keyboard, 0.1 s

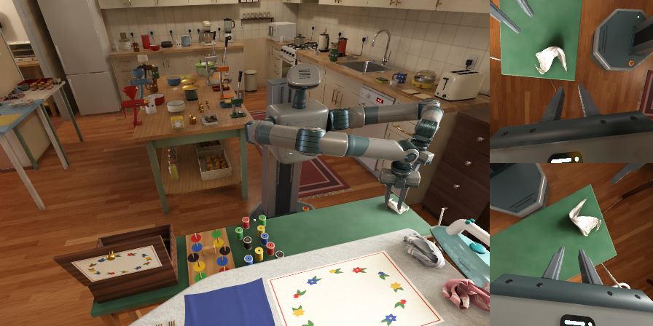R 590 755 835, 10 99 2, 93 -9 -36, 36. L 710 751 996, -12 99 -6, -46 0 89, 36. Base. Camera 1633, -2 54 84, 100 3 0

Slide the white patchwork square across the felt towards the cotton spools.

R> d3 w1 q4 x4 L> d1
